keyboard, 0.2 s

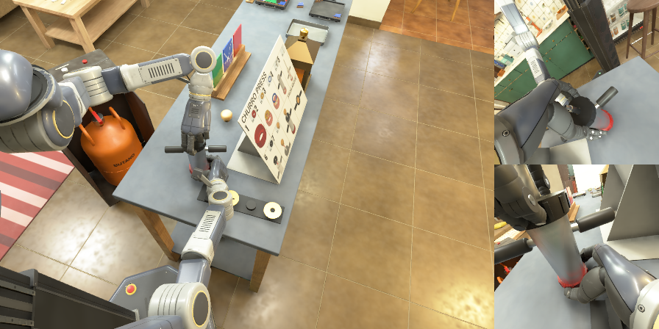R -130 855 529, -65 63 43, 52 -4 85, 59, tips 16 12 124, 24 87 128, 7 85 125, -10 43 56, -22 42 51. L -135 705 532, -1 100 0, 18 1 98, 59, tips 14 -6 125, 24 -81 126, 6 -81 125, -10 -43 56, -22 -42 51. Base. Camera 874, 3 84 54, 100 -3 0

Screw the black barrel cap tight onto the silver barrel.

R> x15 L> x14
